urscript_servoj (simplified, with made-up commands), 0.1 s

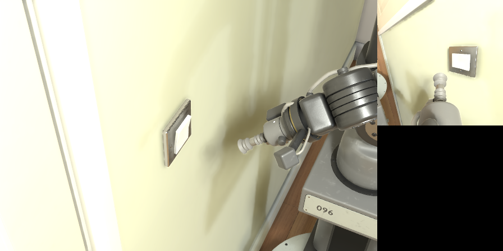R joints 81 -43 50 136 -2 35 135, 346 -181 1157, 22 -73 -64, 19 -62 77, 40. Torso joints 483. Camera 947 42 1870, -61 -32 -72, -46 89 -1
servoj([1.4198, -0.7480, 0.8665, 2.3692, -0.0301, 0.6101, 2.3627])
rq_move(0)
set_torso([0.483])

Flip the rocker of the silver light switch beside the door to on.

halt
